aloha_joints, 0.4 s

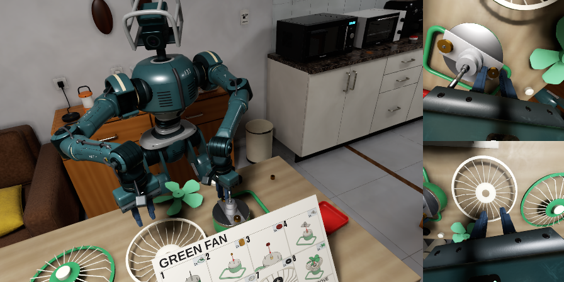R joints 85 50 -75 73 84 -100 19, 546 -362 197, 0 0 -100, 4 -100 0, 28. L joints 90 -11 -109 47 -76 77 -28, 529 -81 93, 0 0 -100, -99 -10 0, 28. Torso joints 415. Base. Camera 1121 -482 759, -72 45 -52, 57 81 -9
[1.579, -0.193, -1.900, 0.818, -1.332, 1.341, -0.487, 0.25, 1.481, 0.874, -1.304, 1.272, 1.459, -1.739, 0.335, 0.25, 0.415, 0.000, 0.000, 0.000]

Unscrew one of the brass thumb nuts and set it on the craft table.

[1.561, -0.186, -1.855, 0.822, -1.384, 1.360, -1.360, 0.25, 1.481, 0.874, -1.304, 1.272, 1.459, -1.739, 0.335, 0.25, 0.415, 0.000, 0.000, 0.000]
